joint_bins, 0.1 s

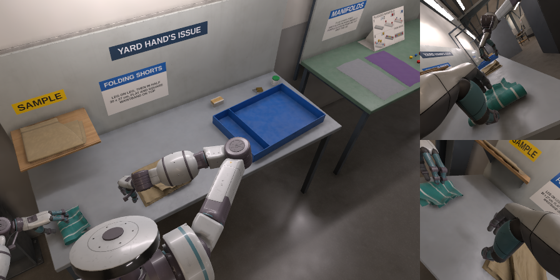R joints 131 59 -112 133 -130 61 -108, 613 -152 943, 1 0 -100, 97 25 1, 49, tips 21 23 153, 30 93 155, 6 93 155. L joints 66 51 -38 93 120 -70 -73, 683 203 872, 0 -47 -88, 0 88 -47, 64, tips 22 -16 153, 30 -100 155, 6 -100 155. Torso joints 416. Base. Camera -345 8 2328, 57 -38 -73, -53 -85 2

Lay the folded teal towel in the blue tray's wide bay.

128 128 128 128 128 128 128 106 128 128 128 128 128 128 128 128 128 126 128 129 127 129 128 126 139 128 128 128 128 128 128 128 128 128 128 128 128 128
